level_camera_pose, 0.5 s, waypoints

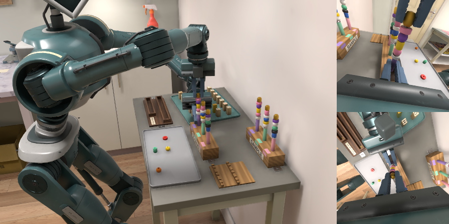R 75 506 1081, 0 100 0, 100 0 -8, 13. L 75 612 1083, 0 34 -94, -100 0 0, 11. Base. Camera 1478, -3 47 88, 100 6 0
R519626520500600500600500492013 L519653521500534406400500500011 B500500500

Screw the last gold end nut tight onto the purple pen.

R519627520500600500600500492028 L519653521500534406400500500000
